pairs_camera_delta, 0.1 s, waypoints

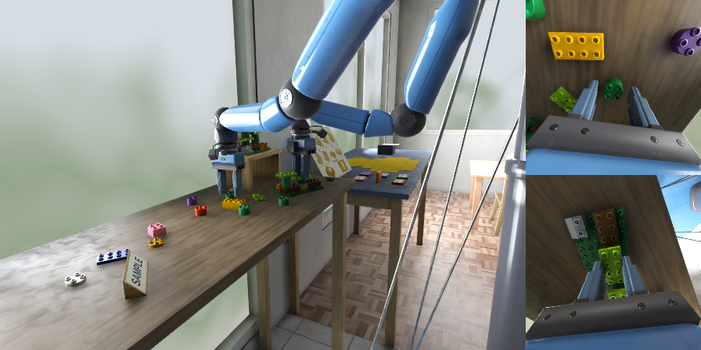R 129 -3 1076, 3 98 21, 60 15 -79, 31. L -103 51 1009, 4 98 21, -85 -8 52, 50. Base. Camera 1198, -4 -98 -21

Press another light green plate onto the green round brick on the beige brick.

R: position x=+0 y=+0 z=+0 rotation rx=-0.1 ry=+0.6 rz=+0.3 grip=-31 | L: position x=+0 y=+8 z=+2 rotation rx=+0.1 ry=+0.0 rz=+0.1 | base forward=+0 left=+0 turn_left=+0.0
